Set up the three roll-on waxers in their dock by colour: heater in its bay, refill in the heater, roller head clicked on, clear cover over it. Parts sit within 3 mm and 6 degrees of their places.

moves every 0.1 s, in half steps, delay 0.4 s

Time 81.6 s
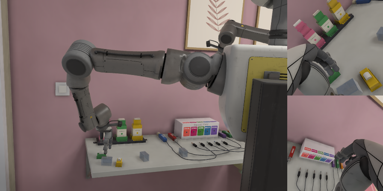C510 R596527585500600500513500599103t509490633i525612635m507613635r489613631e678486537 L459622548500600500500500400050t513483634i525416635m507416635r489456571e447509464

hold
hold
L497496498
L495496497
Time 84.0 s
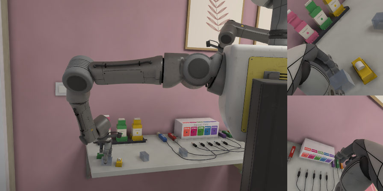C510 R596527585500600500513500599103t509490633i525612635m507613635r489613631e678485537 L459634548500600500499500400029t514475634i525430635m507429636r489456571e447521463

Lt504463485i498518494r500500497
Lt504463485i498519494m498521491r500500497
L501496498t504463485r500500497
L501482498t504463485i497519493r500500497
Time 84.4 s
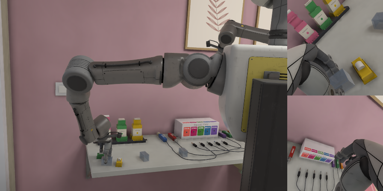C510 R596527585500600500513500599103t509490633i525612635m507613635r489613631e678485537 L459634548500600500499500400025t515472634i525430635m507430635r489456569e447521463

L499466502500498500500t504463485r500499497
L497446519500496500500t504462484r500499497
L496436543500494500500t504462484r500499497
L493430565500492500500t504462484
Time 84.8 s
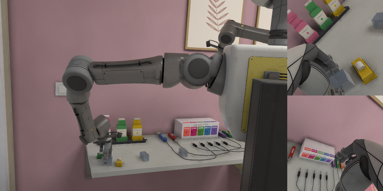C510 R596527585500600500513500599103t509490633i525612635m507613635r489613631e678485537 L459634548500600500499500400025t515472634i526431635m506431636r489456565e447521463

L488432576500492500500t504462484r500499498
L486434582502490501500t504462484e514464555
L484438583502488501500t504462484e515472550
L485442581499488502500t504462485e515484550
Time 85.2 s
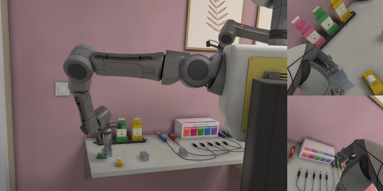C510 R596527584500600500513500599103t509490633i525612635m507613635r489613631e678485537 L458623554500600500503500400024t515472634i525431635m506431636r489455561e447512468

L485438588501488503500t504463485
L488440590501488503500t504462484
L489436596501486503500t503462484
L490436599499486502500t503462484
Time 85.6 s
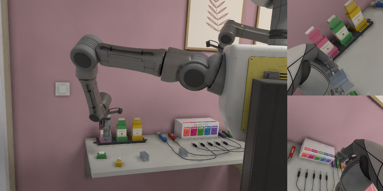C510 R596528585500600500513500599103t509490633i525612635m507613635r489613631e678485537 L454610572501600500510500401024t515472634i525431635m506431636r489454560e450503479

L488436598501488503500t503462484
L488436598502490501500t503462485m500520490
L488438598501490503500t503463485
L489444596501492503500t503463484
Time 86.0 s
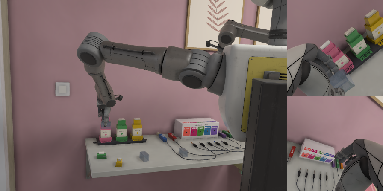C510 R596527585500600500513500599103t509490633i525612635m507613635r489613631e677485537 L450598591501600499520499402024t515472634i525431635m506431636r489454560e453500489

L490460587t503462484
L492482569502498501500t503462485
L498504542t503462485e537524556
L501514520t503462485e526520537
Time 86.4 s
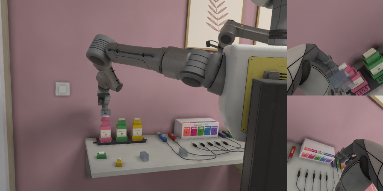C510 R596527585500600500513500599103t509490633i525612635m507613635r489613631e678485537 L447586612501600499527499404024t515472634i525431635m507431636r489454560e458501503

Lt503462485e513518520
L502502497t503462485
Lt503462485
Lt503462485
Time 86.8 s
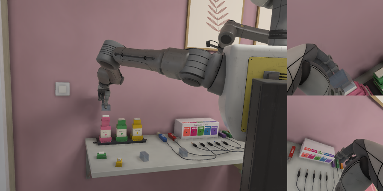C510 R596528585500600500513500599103t509490633i525612635m507613635r489613631e677485537 L445584625501600499528499404024t515472634i526431635m507431636r489454560e466505516

Lt503462485
Lt503462485i497518494
L505496496t503462485
L505496496t503463485
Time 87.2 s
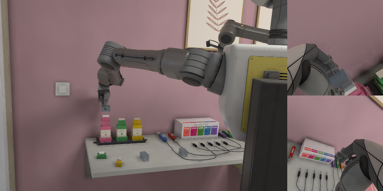C510 R596527584500600500513500599103t509490633i525612635m507613635r489613631e678485537 L444585625501600500528500404024t515472634i526431635m507431636r489454560e466506517

Lt503463485i498518493
Lt503463485
Lt503463485
L505498496t503462485
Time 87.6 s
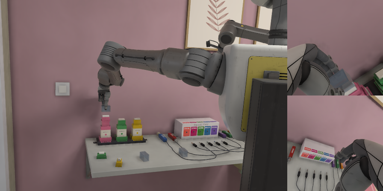C510 R596528585500600500513500599103t509490633i525612635m507613635r489613631e678485537 L445585626500600500528500404024t515472634i525431635m507431636r489454560e466506517

L504512493t503462485
L504528491499500502500t503463485
L503534492t503463485
L503530495t503463485
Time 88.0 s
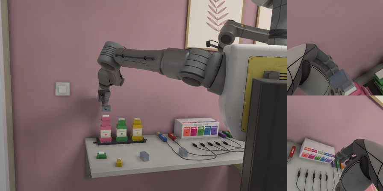C510 R596527585500600500513500599103t509490633i525612635m507613635r489613631e678485537 L445585626500600500528500404024t515472634i525431635m507431636r489454560e466506517

L505526496t503463485
L505522496t503463485
L503522495t503463485
L503524495t503462485
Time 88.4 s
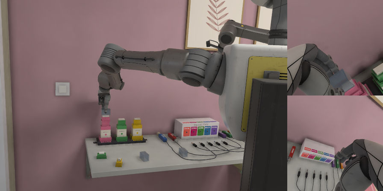C510 R596527585500600500513500599103t509490633i525612635m507613635r489613631e678485537 L445591625500600499528499404024t515472634i525431635m507431636r489454560e467508517

L503528495t502462485
L502528497t502463485
L502528497t502462485i498517494
L503538495t502462485
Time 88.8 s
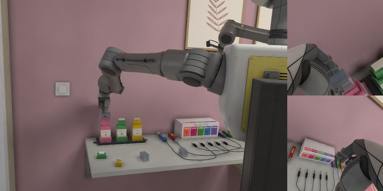C510 R596527584500600500513500599103t509490633i525612635m507613635r489613631e678485537 L445596625500600499528499404024t515472634i525431635m507431635r489454560e467512519

L503538495t504461485i498517494m499519492
L502536497t504462485
Lt504462485
Lt504462485
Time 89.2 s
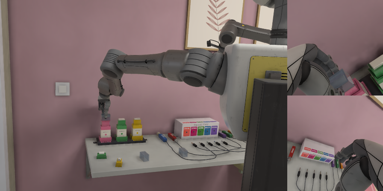C510 R597527584500600500513500599103t509490633i525612635m507613635r489613631e677485537 L445598625500600500529500404024t515472634i525431635m507432635r489454560e468515520

Lt504461485
Lt504462485
Lt504462485
Lt503474492i498511497m499513495
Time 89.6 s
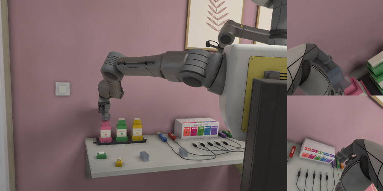C510 R596528585500600500513500599103t509490633i525612635m507613635r489613631e677485537 L445602625500600499528499404024t515472634i525432635m508432635r489454560e469517521

L503498495t500494499i500503499m500503499
L502492494t500501500i500499500m500499500
hold
L503488495i500499500e506496509
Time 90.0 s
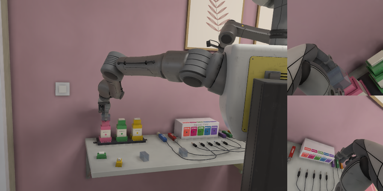C510 R596527584500600500513500599103t509490633i525612635m507613635r489613631e677485537 L445602625500600500528500404024t515472634i525432635m508432635r489454560e469517520

L503478495t500500499i500499500m500499500e506490509
L503464495t500502500i500496500m500496500
L504452493500498500500t499505500i500493500m499491500r500501504
L506442492500494500500t500502500i500496500m499495500r500501506
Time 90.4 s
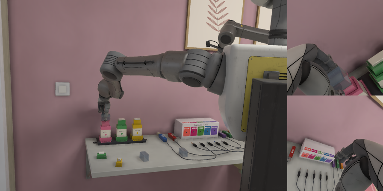C510 R596528585500600500513500599103t509490633i525612635m507613635r489613631e677485537 L445602625500600499528499404029t514475634i525430635m508430635r489454560e469516520

L510440481500484500500t500503500i500494500m499495500r500501506
L515448462500476500500m500497500r500501506
L523472436500468500500t500501500m500497500r500501505
L531498417500464500500
